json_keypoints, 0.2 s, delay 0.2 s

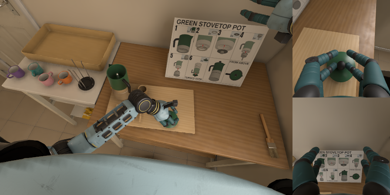R 559 -274 447, 94 0 -34, 0 -100 0, 105, tips 19 -60 131, 19 61 131, -19 60 131, -19 -60 131. L 361 -79 59, 12 -64 -76, -98 -18 0, 18, tips 19 20 130, 19 -15 128, -19 -18 130, -19 17 130. Base. Head 8 62. Camera 116 7 674, 46 7 -88, 14 -99 0
{"right": {"points": [446.1, -273.5, 487.8, 559.3, -211.7, 447.1, 558.8, -336.5, 447.3], "thumb": [18.8, -60.3, 131.3], "index": [18.6, 60.7, 131.4], "middle": [-18.6, 60.2, 131.5], "ring": [-18.6, -60.2, 131.1]}, "left": {"points": [345.9, -2.8, 150.3, 341.8, -82.5, 58.8, 379.2, -75.5, 58.9], "thumb": [18.6, 19.7, 129.6], "index": [18.6, -14.6, 128.3], "middle": [-18.6, -17.6, 129.7], "ring": [-18.6, 17.4, 129.5]}, "base": [0.0, 0.0, 0.000], "head": [0.140, 1.082]}

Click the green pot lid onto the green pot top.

{"right": {"points": [446.3, -273.7, 487.7, 559.4, -211.9, 447.0, 558.9, -336.6, 447.2], "thumb": [18.8, -60.2, 131.3], "index": [18.6, 60.6, 131.4], "middle": [-18.6, 60.3, 131.4], "ring": [-18.6, -60.3, 130.7]}, "left": {"points": [345.9, -2.9, 150.3, 350.6, -80.9, 58.7, 370.3, -77.2, 58.8], "thumb": [18.6, 7.3, 125.4], "index": [18.6, 2.1, 122.0], "middle": [-18.6, 6.0, 119.5], "ring": [-18.6, -5.5, 119.3]}}
